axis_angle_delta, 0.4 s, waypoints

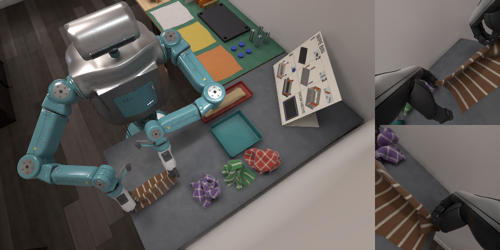R 536 -236 834, -7 1 -100, 100 1 -7, 0, tips 16 46 122, 22 57 125, 4 54 123. L 493 -24 868, -1 0 -100, -100 -1 1, 70, tips 15 -4 125, 21 -89 125, 5 -89 125. Base. Camera 757 -40 1781, -40 19 -90, 51 86 -5

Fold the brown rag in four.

right position: 2.1 -0.1 1.0; rotation: -0.59 0.39 -0.71 0.3; thumb: 0.2 1.8 -0.9; index: -0.2 -1.3 -0.6; middle: 0.1 -0.3 -0.1
left position: 3.5 -0.1 1.6; rotation: -0.10 0.98 0.15 2.7; gripper: 6.9; thumb: 0.0 0.1 0.0; index: -0.2 0.4 0.1; middle: 0.1 -0.4 0.1
base: 0.0 0.0 0.0
